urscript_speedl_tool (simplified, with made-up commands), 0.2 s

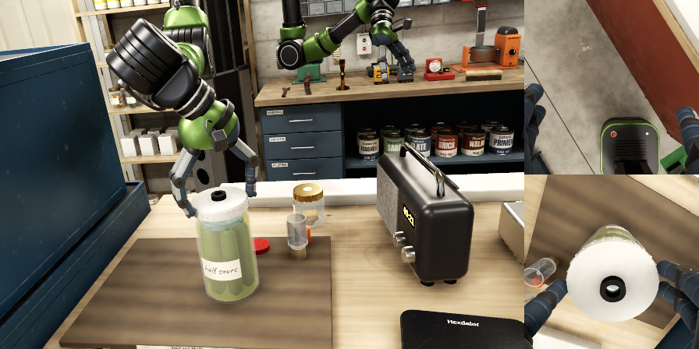R -95 278 589, 0 100 0, -92 0 -39, 87, tips 0 -52 146, 12 51 146, -12 52 146. L 374 234 1231, 28 92 -27, -70 0 -72, 126, tips 0 75 145, 12 -74 147, -12 -74 147. Base. Camera 1367, -4 39 92, 100 10 0

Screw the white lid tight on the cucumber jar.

right: speedl(in_tool([-0.003, 0.001, 0.001, 0.00, 0.00, 0.00]), a=5)
right: rq_move(119)
right: set_thumb([0.000, 0.131, -0.016])
right: set_index([0.000, -0.098, -0.005])
right: set_middle([0.000, -0.096, -0.005])
left: speedl(in_tool([0.000, 0.000, 0.000, 0.00, 0.00, 0.00]), a=5)
left: rq_move(0)
left: set_thumb([0.000, 0.000, 0.000])
left: set_index([0.000, 0.000, 0.000])
left: set_middle([0.000, 0.000, 0.000])
set_base([0.000, 0.000, 0.00])
